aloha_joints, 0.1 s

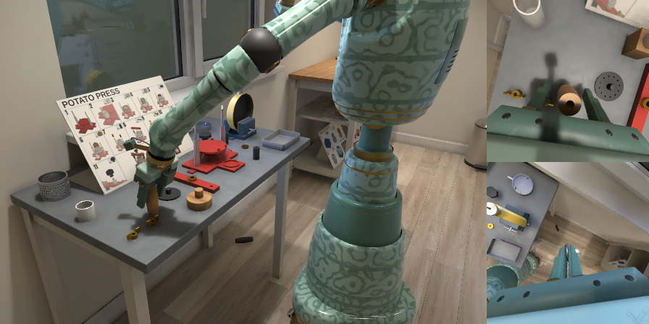R joints 59 41 -40 100 100 -131 -135, 538 -283 1149, 34 -3 -94, 59 -77 24, 5. L joints 44 59 -85 42 -71 33 -39, 425 609 811, 35 3 -94, 6 -100 0, 59. Torso joints 454. Base. Camera -235 1191 1312, 48 -77 -42, -84 -54 1
[0.774, 1.026, -1.488, 0.739, -1.247, 0.573, -0.674, 0.54, 1.035, 0.713, -0.694, 1.748, 1.746, -2.285, -2.358, 0.05, 0.454, 0.000, 0.000, 0.000]

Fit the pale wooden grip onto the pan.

[0.773, 1.022, -1.485, 0.733, -1.244, 0.575, -0.680, 0.18, 1.035, 0.713, -0.694, 1.748, 1.746, -2.286, -2.358, 0.00, 0.454, 0.000, 0.000, 0.000]
